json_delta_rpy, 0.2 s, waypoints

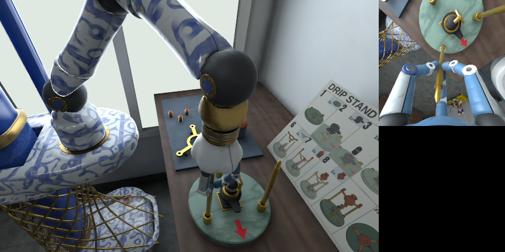R 406 -334 193, -1 5 -100, 31 -95 -5, 5, tips 0 -13 144, 8 4 143, -9 5 143. Base. Camera 311 -586 574, 14 75 -64, 98 -19 -1

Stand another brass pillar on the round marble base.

{"arm": {"position": {"x": 0.1, "y": 0.0, "z": -10.2}, "grip": 0.07, "thumb": {"thumb_x": 0.0, "thumb_y": 20.1, "thumb_z": -12.0}, "index": {"index_x": -20.2, "index_y": -14.7, "index_z": -17.0}, "middle": {"middle_x": 20.9, "middle_y": -14.9, "middle_z": -17.0}}}
